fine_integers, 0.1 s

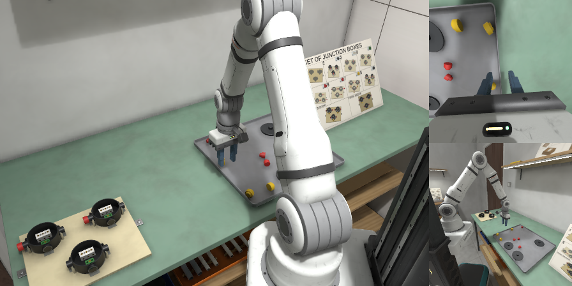R 253 -412 96, 0 0 -100, 77 64 0, 35. Base. Camera 189 457 824, 10 -79 -60, -99 -12 0
25340,-41225,9572,13380,28393,12,3502,0,0,0

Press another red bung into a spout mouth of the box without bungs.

20405,-44533,9554,15424,27283,-107,3502,4,-5,1
